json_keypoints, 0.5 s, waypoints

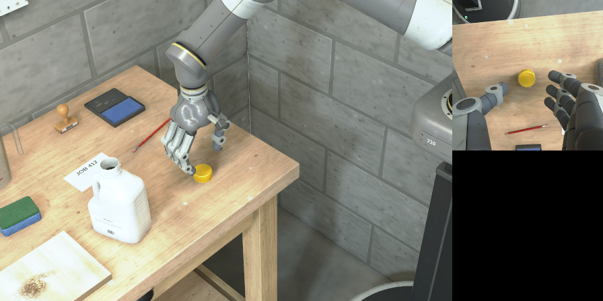R 333 -527 84, 0 0 -100, 99 -13 0, 74, tips 0 -50 176, 30 47 178, 0 47 178, -30 47 178. Camera 1116 443 1168, -50 -56 -66, -72 70 -5
{"arm": {"points": [333.3, -527.5, 204.4, 286.6, -521.0, 84.5, 379.4, -533.4, 84.3], "thumb": [0.0, -49.6, 175.9], "index": [30.3, 47.3, 178.0], "middle": [0.0, 47.3, 178.0], "ring": [-30.3, 47.3, 178.0]}}

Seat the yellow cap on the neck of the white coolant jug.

{"arm": {"points": [332.7, -529.1, 157.0, 295.2, -523.8, 37.1, 369.7, -533.8, 36.9], "thumb": [0.0, -40.2, 176.0], "index": [30.3, 37.5, 178.1], "middle": [0.0, 37.5, 178.1], "ring": [-30.3, 37.5, 178.1]}}
